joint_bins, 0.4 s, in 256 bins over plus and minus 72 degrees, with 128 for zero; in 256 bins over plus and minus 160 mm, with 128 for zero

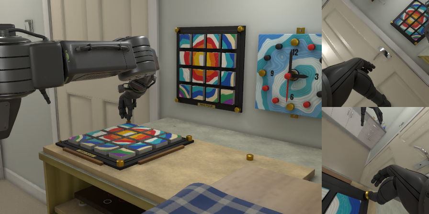R joints 91 2 -109 51 131 -41 -44, 609 104 53, 3 8 -100, 26 96 9, 20, tips 12 24 104, 20 57 105, 5 57 106, -8 34 55, -18 33 50. L joints -21 52 21 128 21 -32 37, 497 379 131, 71 0 -71, -71 0 -71, 81, tips 13 10 103, 18 -89 104, 3 -90 105, -11 -90 102, -24 -88 86. Torso joints 631. Base. Camera -186 -801 344, 72 66 -21, 68 -74 -1

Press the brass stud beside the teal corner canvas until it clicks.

131 129 128 131 128 128 130 78 128 126 129 128 128 128 128 128 128 128 128 128 128 128 128 128 128 128 128 128 128 128 255 128 128 128 128 128 128 128 128 128 128 128 128 128 128 128 128 128 128 128
